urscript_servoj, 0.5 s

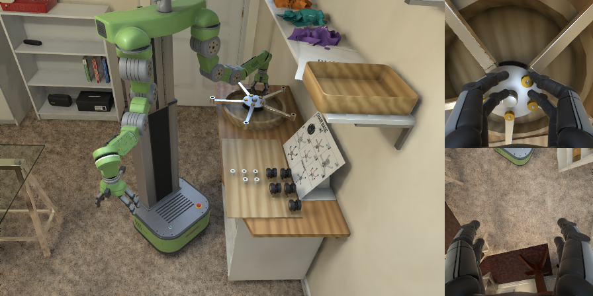R joints 52 -22 80 52 123 144 40, 325 -510 976, 0 0 -100, 86 52 0, 126, tips 18 -74 147, 18 74 147, -18 74 147, -18 -74 147. L joints 88 20 30 50 137 124 -101, 95 718 897, 0 0 -100, 86 51 0, 33, tips 18 25 146, 18 -25 147, -18 -24 146, -18 24 146. Torso joints 781. Base. Camera 1109 -855 1978, -48 59 -65, 73 68 7
servoj([0.9081, -0.3784, 1.3956, 0.9140, 2.1523, 2.5058, 0.7006]) # right
rq_move(0) # right
set_thumb([0.018, -0.074, 0.147]) # right
set_index([0.018, 0.074, 0.147]) # right
set_middle([-0.018, 0.074, 0.147]) # right
set_ring([-0.018, -0.074, 0.147]) # right
servoj([1.5434, 0.3558, 0.5290, 0.8649, 2.3849, 2.1700, -1.7611]) # left
rq_move(188) # left
set_thumb([0.018, 0.025, 0.146]) # left
set_index([0.018, -0.025, 0.147]) # left
set_middle([-0.018, -0.024, 0.146]) # left
set_ring([-0.018, 0.024, 0.146]) # left
set_torso([0.781])
set_base([0.000, 0.000, 0.0000])

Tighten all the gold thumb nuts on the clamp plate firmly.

servoj([1.5709, 0.3657, 0.4410, 0.9765, 2.3469, 2.2268, -0.8252]) # left
set_middle([-0.018, -0.025, 0.146]) # left
set_base([0.000, 0.000, 0.0003])
